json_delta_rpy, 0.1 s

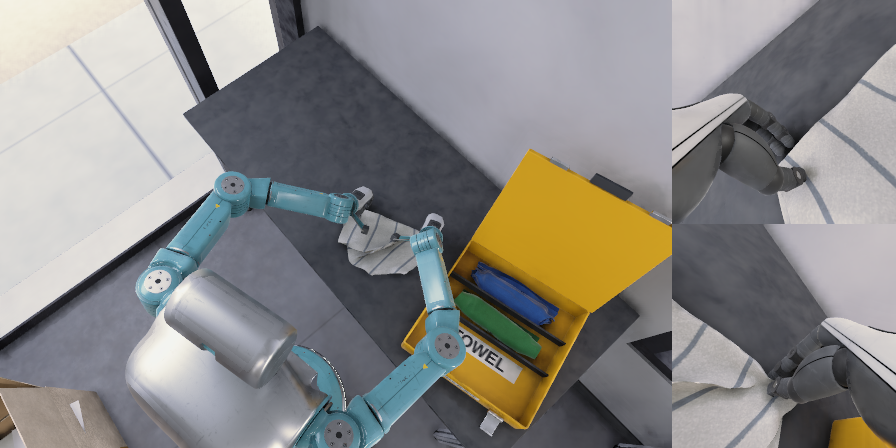R 674 -108 24, 0 0 -100, 99 17 0, 0, tips 15 39 125, 21 51 126, 7 53 126. L 626 101 18, 0 -1 -100, -99 -13 0, 28, tips 15 -25 124, 21 -68 126, 4 -68 126. Base. Camera 138 -251 1339, 28 27 -92, 62 -79 -4

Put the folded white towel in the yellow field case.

{"left": {"position": {"x": 0.0, "y": 0.0, "z": -1.0}}}
